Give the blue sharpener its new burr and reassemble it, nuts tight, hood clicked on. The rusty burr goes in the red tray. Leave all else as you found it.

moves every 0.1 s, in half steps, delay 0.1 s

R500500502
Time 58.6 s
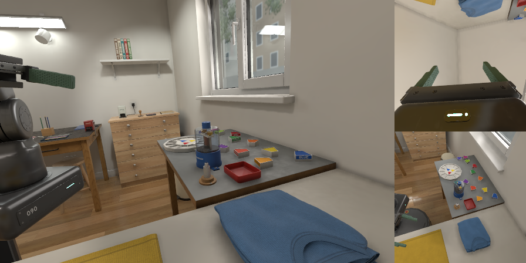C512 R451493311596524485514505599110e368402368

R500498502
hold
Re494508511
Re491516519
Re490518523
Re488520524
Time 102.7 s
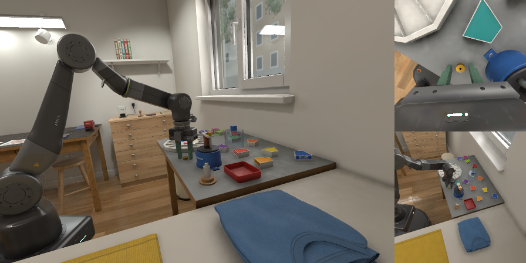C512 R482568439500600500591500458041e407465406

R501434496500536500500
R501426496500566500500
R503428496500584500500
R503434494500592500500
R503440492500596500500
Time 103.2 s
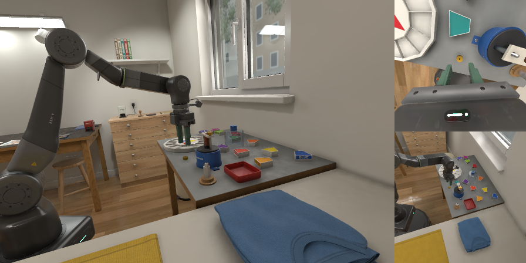C512 R483550439500600500550500414041e403462402

R505438493500598500500
R508440491500598500500
R510442487500596500500
R515442484500596500500
R519444481500598500500
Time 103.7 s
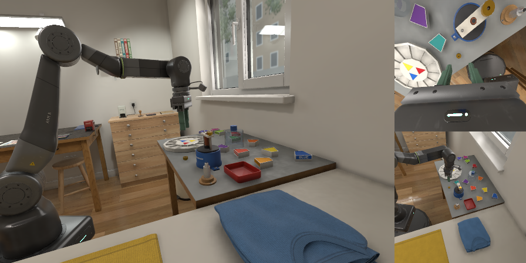C512 R486533436500600500462500408041e401460400

R526450476500598498500
R531458471500596498500
R536470465502596500500
R541484462502596500500
R543498460500596500500
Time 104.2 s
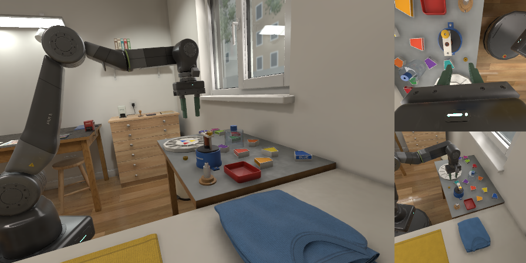C512 R495524428500600500403500474041e407462398

R543510460500596500500
R543520460500592500500
R541528462500580500500
R533528469500552498500
R522522477498526498500
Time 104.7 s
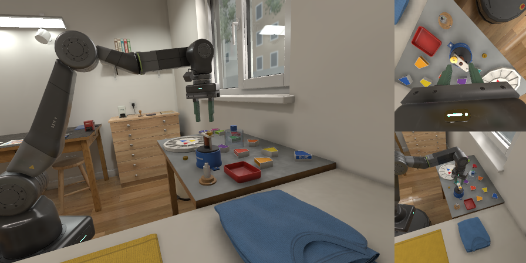C512 R507530418500600500412500547041e416467397

R510510487498510500500
R503504494500502500500
hold
hold
hold
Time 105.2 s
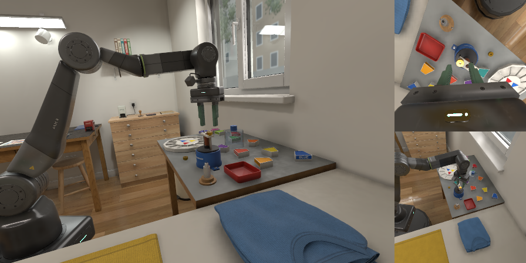C512 R508532417500600500414500551041e418467397

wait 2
R498510498
R500522498
R500526500
R498522500
R496518499
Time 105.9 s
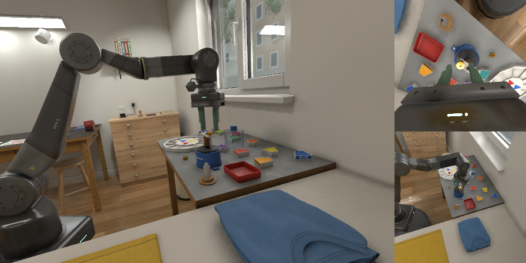C512 R508537417500600500414500551041e418468397

R496516497
R498508498
hold
R498498500
R498498500500502500460
hold
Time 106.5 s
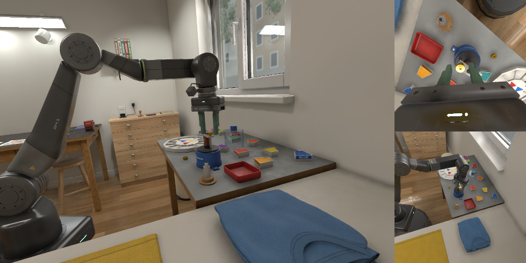C512 R508539417500600500414500552041e418468398

hold
hold
hold
hold
hold
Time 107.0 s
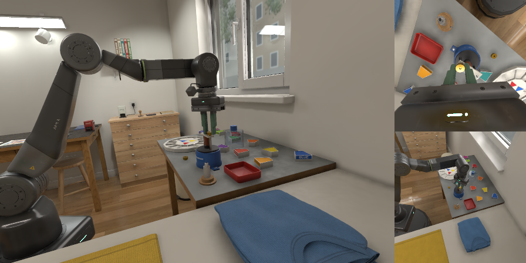C512 R508539417500600500415500552021e418468398

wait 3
R498498498500454500500
R498498498500406500500
R498498498500390500500
R498498498500390500500
R498498498500390500500
